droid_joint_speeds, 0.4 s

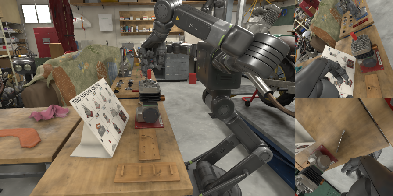R joints 102 71 -108 81 -33 89 -101, 410 -302 263, -26 97 0, 2 1 -100, 66, tips 15 6 124, 24 87 125, 6 88 126, -10 40 66, -21 39 59. L joints 140 80 -107 110 126 -82 -26, 348 312 386, 0 -1 -100, -47 88 -1, 34, tips 15 -22 124, 24 -71 125, 6 -71 125, -10 -40 66, -21 -39 60. Torso joints 295. Base. Camera 364 1035 499, 3 -94 -33, -100 -3 -2

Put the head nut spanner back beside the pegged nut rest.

[0.00, 0.00, 0.00, 0.00, 0.00, 0.00, 0.00, 0.31, 0.000, 0.000, 0.000, 0.000, 0.000, 0.000, 0.000, 0.000, 0.000, 0.000, 0.000, 0.000, 0.000, 0.000, 0.000, 0.00, 0.06, 0.03, -0.03, -0.02, -0.05, -0.01, 0.65, 0.000, 0.000, 0.000, 0.000, 0.000, 0.000, 0.000, 0.000, 0.000, 0.000, 0.000, 0.000, 0.000, 0.000, 0.000, 0.000, 0.000, 0.000, 0.000]
